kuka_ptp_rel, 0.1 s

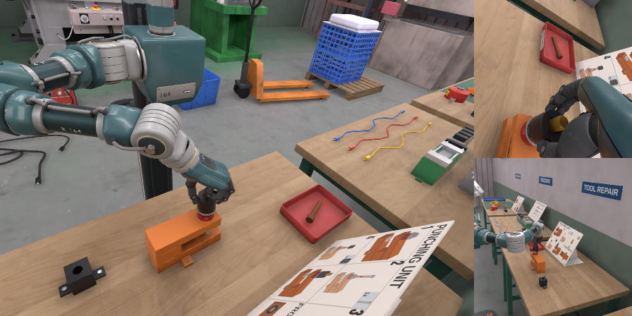R joints 99 54 -97 108 107 -55 -21, 498 -87 156, 0 -2 -100, 32 95 -2, 36, tips 15 21 124, 24 71 125, 6 72 125, -10 43 56, -22 42 51. Torso joints 646. Base. Camera 832 -311 593, -60 52 -61, 57 81 14

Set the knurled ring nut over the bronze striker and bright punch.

PTP_REL {A1 2.23, A2 -0.02, A3 -2.31, A4 2.80, A5 -7.48, A6 0.40, A7 13.95}
GRIP(20.2)
